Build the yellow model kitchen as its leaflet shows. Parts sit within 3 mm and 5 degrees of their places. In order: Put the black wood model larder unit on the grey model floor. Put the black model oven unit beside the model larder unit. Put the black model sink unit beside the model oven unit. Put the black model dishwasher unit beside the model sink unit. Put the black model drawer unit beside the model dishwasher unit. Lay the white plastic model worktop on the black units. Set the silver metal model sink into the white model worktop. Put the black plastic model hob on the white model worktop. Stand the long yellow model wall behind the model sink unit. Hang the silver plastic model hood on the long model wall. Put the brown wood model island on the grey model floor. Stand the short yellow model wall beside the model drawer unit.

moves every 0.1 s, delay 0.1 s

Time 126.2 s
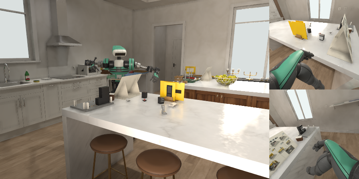C512 R365568901569564468457501410064t515507625i523586626m506586625r490540566l479539559e307546999 L556603898447584489480500598096t515512623i521394624m504394625r487393622l472396602e561571999

B510534449
B512542438
L505503498 B514548429
B515550424
B516551422
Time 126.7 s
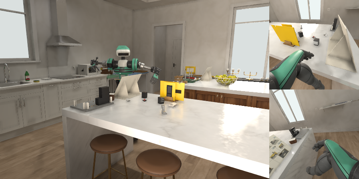C512 R364568912560565453438500421064t515507625i523586626m506586625r490540566l479539559e331546999 L550603867446584501502500600096t515512623i521394624m504394625r487393622l472396602e578571974

B516549425
B514545431
B512539440
B509531452
B506523466
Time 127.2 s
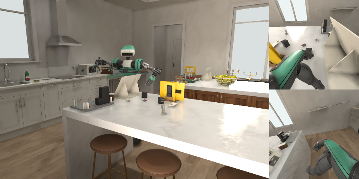C512 R364568922548565441422501438064t515507625i523586626m506586625r490540566l479539559e360546999 L534604836447584514525499597096t515512623i521394624m504394625r487393622l472396602e586571934

B503512482
hold
hold
hold
hold
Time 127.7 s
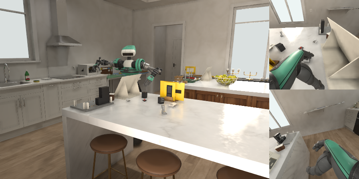C512 R363568924546565439420501440064t515507625i523586626m506586625r490540566l479539559e364546999 L531603833448584515528499596096t515512623i521394624m504394625r487393622l472396602e586571929

hold
hold
hold
hold
hold
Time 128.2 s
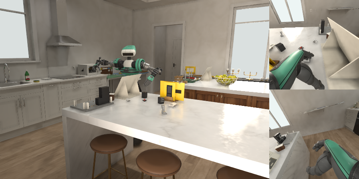C512 R363568924546565439420501440064t515507625i523586626m506586625r490540566l479539559e364546999 L531603832448584516528499596096t515512623i521394624m504394625r487393622l472396602e586571929

hold
Li501500500r500511501l500502501
Li502500500m501500500r500542494l502524507
Li502500500m502500500r502563467l506554496
Lr503550448l507561468
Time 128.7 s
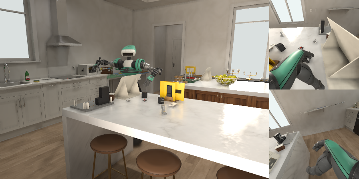C512 R363568924546565439420501440064t515507625i523586626m506586625r490540566l479539559e364546999 L531603832448584516528499596096t515512623i523395624m505394625r488438613l474424609e586571929

Ll505538455
Ll501511465
Ll500500486
Li501502501r500499495l500499494
L499501495499502498500t500494501i500509501m500506500
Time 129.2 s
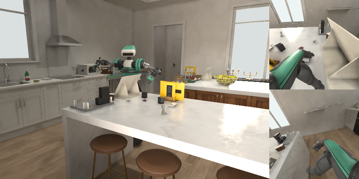C512 R363568924546565439420501440064t515507625i523586626m506586625r490540566l479539559e364546999 L531603832448584516528499596096t515512623i524396625m506394625r490460568l478462561e586571929

L497501488498504495500t500489501i500514501m500512500
L494501483498507493500t500488501i500512500m500512500r500500499e496451476
L497501481497506491500t500494500i500503500m500505500e492423473
L501501479496505490500t500495500i500502500m500505500e481420471
L499502475495506489500t500495501i500503500m500503500l500499499e470443469
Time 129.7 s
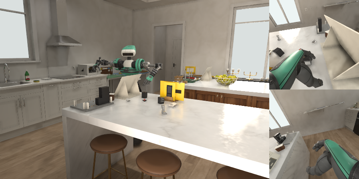C512 R363568924546565439420501440064t515507625i523586626m506586625r490540566l479539559e364546999 L531605825460590516536499593077t515499624i523408626m506406625r490460566l479461560e582545918

L493504471494508489500t500485501i500508500m500507500r500500497l501499498e465469467
L493505469493509488500t500497500i501500500m500501500r500501500l501500500
L494506469493510487500t500503499i500497500r500500501l500500501
L494506469493510487500
L495506470492510487500
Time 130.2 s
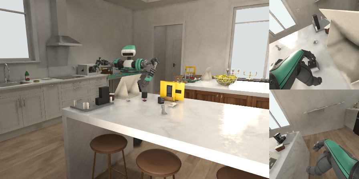C512 R363568924546565439420501440064t515507625i523586626m506586625r490540566l479539559e364546999 L529607809483598511551499586071t515495624i524410626m506410625r490460566l479461560e564536903

L496505473492509489500
L496504477493508490500
L497504482494506492500e477505488
L498503485495504494500e478501491
L499501490496503496500e484499494
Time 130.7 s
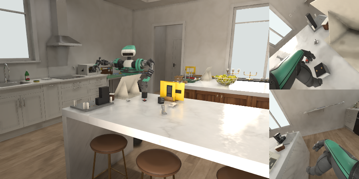C512 R363568924546565439420501440064t515507625i523586626m506586625r490540566l479539559e364546999 L528610797500600501562499578072t515497624i523410626m506409625r490460566l478461560e551539895

hold
hold
hold
hold
hold
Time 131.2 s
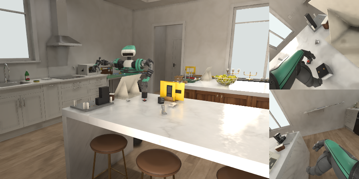C512 R363568924546565439420501440064t515507625i523586626m506586625r490540566l479539559e364546999 L528610796501600500563499578072t515497624i523410626m506409625r490460566l478461560e549539894

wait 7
R500499500 L500499500
Re500503500 Le501500501
R500498500e500508499 Le502502501
Re499513499 L500499500e503505502
Re499517498 Le503507501
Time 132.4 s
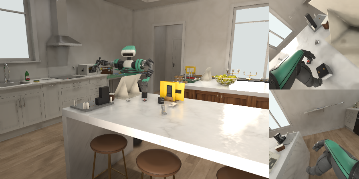C512 R363568924546565439420501440064t515507625i523586626m506586625r490540566l479539559e364549999 L528610797502600500563499578072t515497624i523410626m506409625r490460566l478461560e550540894

R500498500e499519498 Le504507503
Re498521497 Le503508502
Re498521496 Le504508502
Re498519496 Le503507502
R501499500e498517496 L500499500e502507502
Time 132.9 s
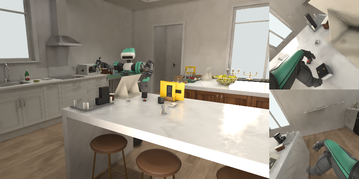C512 R363568924546565439420501440064t515507625i523586626m506586625r490540566l479539559e363559999 L528609796501600499563500578072t515497624i523410626m506409625r490460566l478461560e552544895

Re498516496 Le501507501
Re498512497 L500500500e501506501
R500499500 L500499500
hold
hold
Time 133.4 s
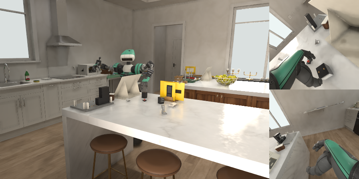C512 R363568924546565439420501440064t515507625i523586626m506586625r490540566l479539559e362563999 L528610796501600500563499578072t515497624i523410626m506409625r490460566l478461560e552546895

hold
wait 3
R500500500
hold
hold
L501514500e504510499
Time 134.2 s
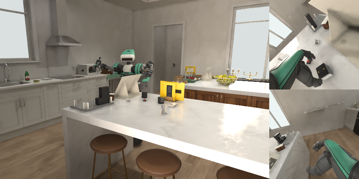C512 R363568924546565439420501440064t515507625i523586626m506586625r490540566l479539559e363563999 L528610796501600500563499578072t515497624i523410626m506409625r490460566l478461560e552546895

L502528500e506518497
L503534500501500500500e505521497
L502527499e504518498
L501522500e503516497
L501517501
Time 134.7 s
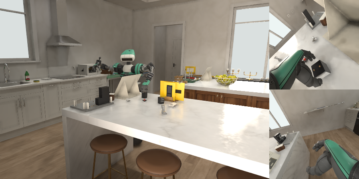C512 R363568924546565439420501440064t515507625i523586626m506586625r490540566l479539559e362564999 L529622796502600501563499578072t515497624i523410626m506409625r490460566l478461560e554555894

L500509500
hold
L500500500
hold
Lt500496500i500502500m500503500
Lt500494500i500504500m500505500
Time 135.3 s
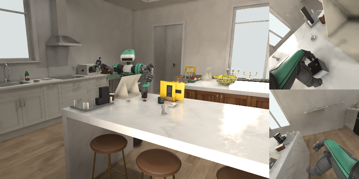C512 R363568924546565439420501440064t515507625i523586626m506586625r490540566l479539559e362564999 L529626796501600500563499578071t515496624i523410626m506410625r490460566l478461560e554557894

Lt500494500i500504500
Lt500495500i500504500m501505500
Lt500495500i500504500m501505500
Lt500495500i500504500m500505500
Lt500496500i500504500m500505500
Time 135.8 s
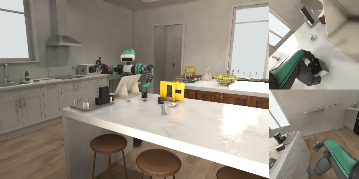C512 R363568924546565439420501440064t515507625i523586626m506586625r490540566l479539559e362564999 L529626796501600500563499578054t515487624i523417626m506419625r490460566l478461560e554557894

Lt500496500i500505500m500505500
Lt500496500i500505500m500505500
Li500505500m500505500
Lt500501500i500505500m500502500
Li500505500m500500499
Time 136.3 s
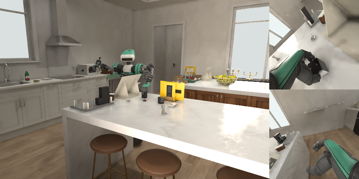C512 R363568924546565439420501440064t515507625i523586626m506586625r490540566l479539559e362564999 L529626796501600500563499578046t515485624i523424626m506424626r490460566l478461560e554557894

Lt500497500i500501500m500502500
Lt501487499i500503499m500506499r500500498l501500498
Lt501480497i499507499m500509498r500500497
Lt501479496i499509498m499510497l501500497
Lt501479496i499511498m499511497r500500497
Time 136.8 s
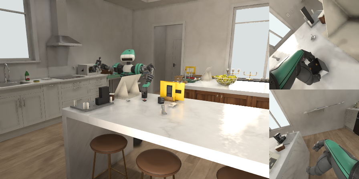C512 R363568924546565439420501440064t515507625i523586626m506586625r490540566l479539559e362564999 L529626797501600500563499578043t515483624i523425625m506425625r490460564l479461557e554557894

Lr500500497l500500497
Lm500511497r500500497
Lr500500497l500500498
Lr500500497l500499498
L500497500
L500485501r500499498l500499498
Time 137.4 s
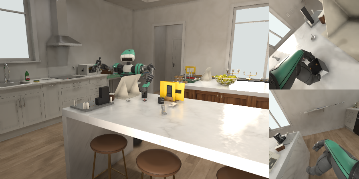C512 R363568924546565439420501440064t515507625i523586626m506586625r490540566l479539559e362564999 L529626797502600500563499578043t515483624i523425625m506425625r491460559l479460553e554557894

L499471503
L497458510
L495451518r499499498l500499499
L494447523
L494447525
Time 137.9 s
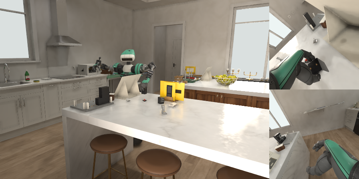C512 R363568924546565439420501440064t515507625i523586626m506586625r490540566l479539559e362564999 L527608801501600500563499578043t515483624i523425625m506425625r490459557l478459552e561546901

L494448525r500498499l500500499e514476521
L494448525e511477521
L493448526e510480520
L493448526e508482519
L493447526e505482517
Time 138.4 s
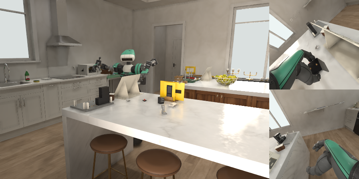C512 R363568924546565439420501440064t515507625i523586626m506586625r490540566l479539559e362563999 L524580815502600500563499578043t515483624i523425625m506425625r490457555l478458551e568536911

L494447526e502482516
L493447526e500482516
L493449525e498483514
L494453523e497484512
L495458520e496485510
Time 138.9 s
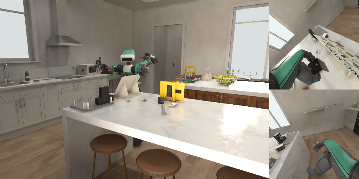C512 R363568924546565439420501440064t515507625i523586626m506586625r490540566l479539559e362564999 L521556826502600500563499578043t515483624i523425625m506425625r490457555l478458551e568527919

L496467516e495488508
L497475512e496491506
L498486507e497495503
hold
hold
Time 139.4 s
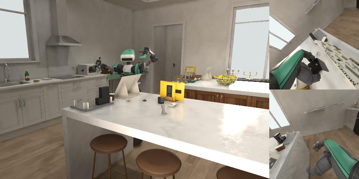C512 R363568924546565439420501440064t515507625i523586626m506586625r490540566l479539559e362564999 L519543833502600500563499578043t515483624i523425625m506425625r490457555l478458551e566523922

hold
hold
B502492499
B506479498
B510464496
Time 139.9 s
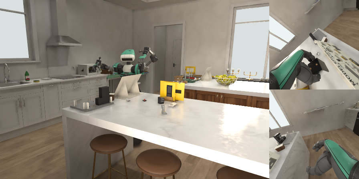C512 R360567925545565439420500441064t515507625i523586626m506586625r490540566l479539559e359564999 L516544833501600501563499578043t515483624i523425625m506425625r490457555l478458551e563523923

B514453494
B516444493
B517440493
B516441494
B515448494
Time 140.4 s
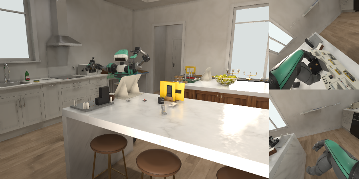C512 R327568935544565438418501442064t515507625i523586626m506586625r490540566l479539559e333564999 L480543840502600500565498576043t515483624i523425625m506425625r490457555l478458551e533523927

B512458495
B508471496
B504485498
B505494500
B511493500
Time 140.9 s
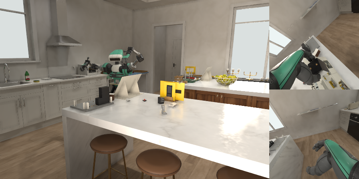C512 R315568939544565438418501443064t515507625i523586626m506586625r490540566l479539559e320564999 L468543842502600500565498576043t515483624i523425625m506425625r490457555l478458551e519523929

B521487500
B529480500
B536476500
B539473500
B540473500
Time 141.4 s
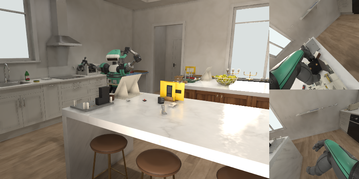C512 R299568930544565438418501443064t515507625i523586626m506586625r490540566l479539559e304564999 L452543834502600500565499576043t515483624i523425625m506425625r490457555l478458551e503523921

B537474500
B533478500
B526483500
B517489500
B508495499
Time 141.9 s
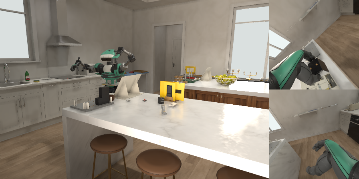C512 R282569922544565438418501443064t515507625i523586626m506586625r490540566l479539559e287564999 L434544825502600501565498576043t515483624i523425625m506425625r490457555l478458551e486523913

B506499500
B511499502
B520498505
B529496506
B536495507
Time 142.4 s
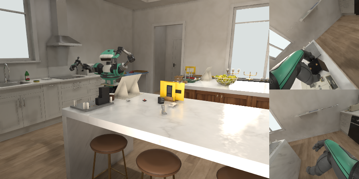C512 R281567916544565438418500442064t515507625i523586626m506586625r490540566l479539559e282564999 L434543821501600500565499576043t515483624i523425625m506425625r490457555l478458551e483523908

B540494508
B541495508
B540495508
B538496508
B534496507
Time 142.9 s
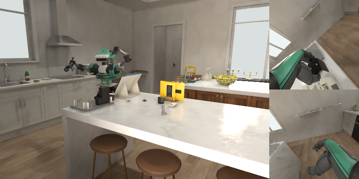C512 R268568894546565440420501440064t515507625i523586626m506586625r490540566l479539559e268564999 L425543804502600500562499578043t515483624i523425625m506425625r490457555l478458551e472523894

B528497506
B520497504
B512498503
B506499501
B507500501
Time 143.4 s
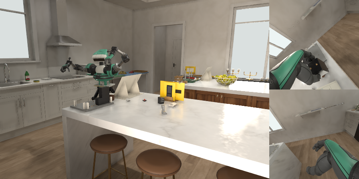C512 R264568886547565440421501439064t515507625i523586626m506586625r490540566l479539559e262564999 L422543798502600500561498579043t515483624i523425625m506425625r490457555l478458551e468523888

B514500503
B524499505
B531499507
B537499508
B540499509
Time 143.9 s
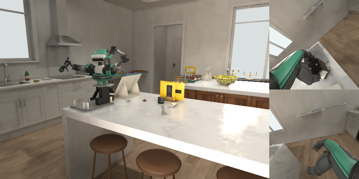C512 R260568874548565441422501438064t515507625i523586626m506586625r490540566l479539559e255564999 L419543788502600500560499580043t515483624i523425625m506425625r490457555l478458551e463523879

B542499509
B540499509
B538499509
B533498508
B527499506
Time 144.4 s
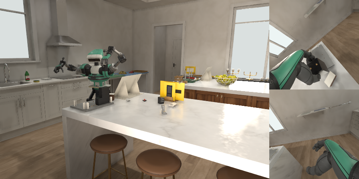C512 R253568852550565443424501435064t515507625i523586626m506586625r490540566l479539559e244564978 L415543772502600501557498582043t515483624i523425625m506425625r490457555l478458551e456523864

B519499504
B511500502
B506500501
B508500502
B515499503
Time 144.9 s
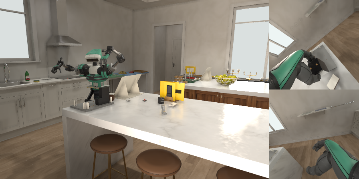C512 R251567846550565443425500434064t515507625i523586626m506586625r490540566l479539559e241564971 L414543767502600500556499583043t515483624i523425625m506425625r490457555l478458551e454523859

B524498505
B532497506
B538497508
B541497508
B541498509
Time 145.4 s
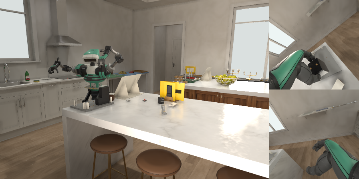C512 R245568829552565444426501433064t515507625i523586626m506586625r490540566l479539559e232564954 L409543754502600501555498584043t515483624i523425625m506425625r490457555l478458551e447523847

B540498509
B537498508
B533497507
B527498505
B520499504
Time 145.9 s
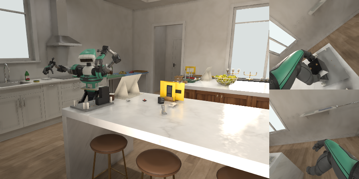C512 R239568809553565446428501431064t515507625i523586626m506586625r490540566l479539559e223564935 L405544738502600501552498585043t515483624i523425625m506425625r490457555l478458551e441523834

B511499502
B505499501
B507499501
B515499503
B525497505
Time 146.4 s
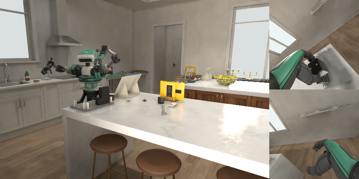C512 R238567806553565445428500430064t515507625i523586626m506586625r490540566l479539559e220564929 L405542737501600500552499586043t515483624i523425625m506425625r490457555l478458551e439523829

B532496506
B537495506
B540495507
B542495508
B541495508
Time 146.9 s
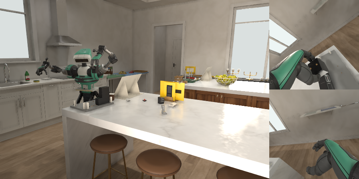C512 R231568785555565447430501429064t515507625i523586626m506586625r490540566l479539559e211564909 L399543720502600501550499587043t515483624i523425625m506425625r490457555l478458551e432523815

B538496507
B533496506
B527497505
B520497503
B512499502
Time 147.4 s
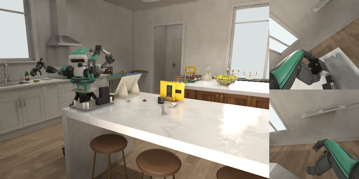C512 R225568768556565448432501427064t515507625i523586626m506586625r490540566l479539559e203564893 L395544706502600501548498588043t515483624i523425625m506425625r490457555l478458551e426523803

hold
hold
hold
hold
hold
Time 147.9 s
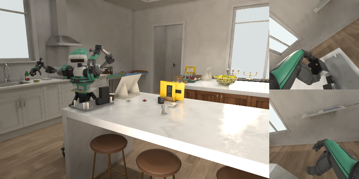C512 R225568768556565448432500427064t515507625i523586626m506586625r490540566l479539559e202564891 L395543706502600501548499588043t515483624i523425625m506425625r490457555l478458551e426523802

hold
hold
hold
hold
L500487501500499500500
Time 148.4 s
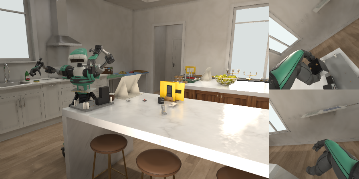C512 R225568768556565448432501427064t515507625i523586626m506586625r490540566l479539559e202564891 L395543706502600501548499588043t515483624i523425625m506425625r490457555l478458551e425523802

L498480500500496500500
L496495499500490500500
L494519498500484500500
L495534497500481500500
L495538497500480500500e500494512
